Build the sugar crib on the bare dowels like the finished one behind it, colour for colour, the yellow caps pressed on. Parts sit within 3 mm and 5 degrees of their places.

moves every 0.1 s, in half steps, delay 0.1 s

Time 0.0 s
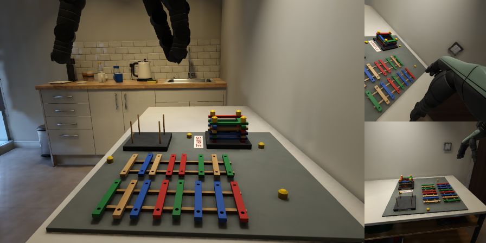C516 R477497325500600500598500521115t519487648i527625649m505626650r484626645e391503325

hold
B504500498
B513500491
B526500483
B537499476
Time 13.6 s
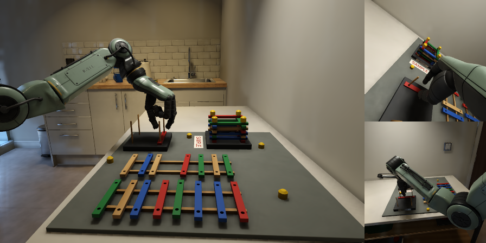C516 R480550433500600499599500483011t519535649i521577650m508553588r487548579e394523374

R515434464
R524460441500502500500
R533482421
R538500410
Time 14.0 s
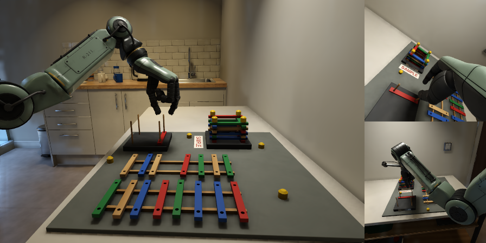C516 R484538423500600499598500482010t519535649i521577650m508552590r487548579e398522374

R540508406
R539524408500502500500
R536536413
R531544419501502498500
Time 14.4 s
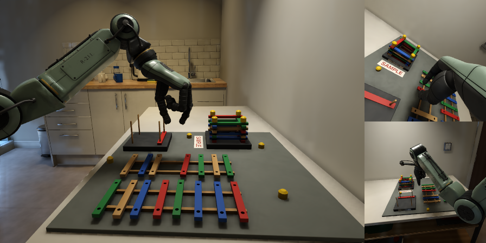C516 R493541402500600500598500481010t519535649i521577650m508552590r487548579e399525364

R530548428
R524548444
R516542463
R506532480
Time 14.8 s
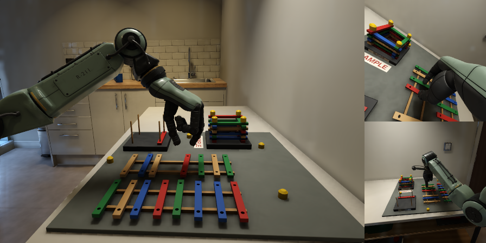C516 R499551388500600500598500481010t519535649i521577650m508552590r487548579e397528356

R502522494
hold
R500502500500500500500
hold
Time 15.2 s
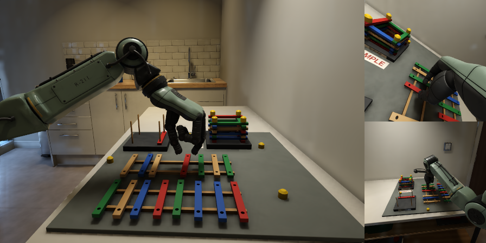C516 R499555386500600500598500481010t519535649i521577650m508552590r487548579e395529354

hold
R497514501t500502500i500499500
R497530501t500503499i500498499
R498534499t501507498i501494498m500500498r500500499
R500530500t500501500i500498500m499500500r500500501
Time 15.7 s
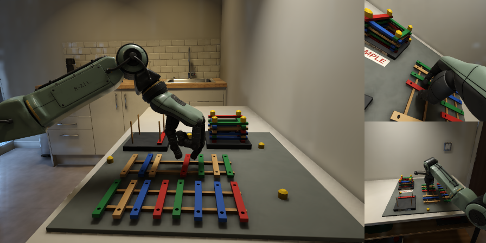C516 R499560386500600500598500481007t519538648i521575649m508552590r487548579e394529354

R500522500t500502500i500499500m500500499r500501500
R500516500t500505499i500495499m500500497r500501497
Rt500499501i500501501m500500501r500500501
Rt500499500i500501500m500500501r500499501
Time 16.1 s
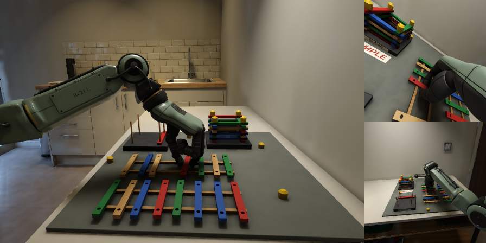C516 R499564386500600500598500481002t520541648i521572649m508552587r487549578e393529353

Rt500504499i500497499m500500499r500500499
Rt500498500i500501500m500500501r500500501
Rm500500501r500500501
Rt500496501i500503501
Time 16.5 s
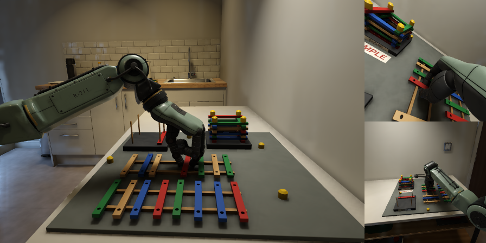C516 R499564386500600500598500481002t520541648i521572649m508552588r487549578e393529353

Rt500499501i499501501
Rt500501500
Rt500505500i500496500
Rt500506500i501494500
Ri501494500
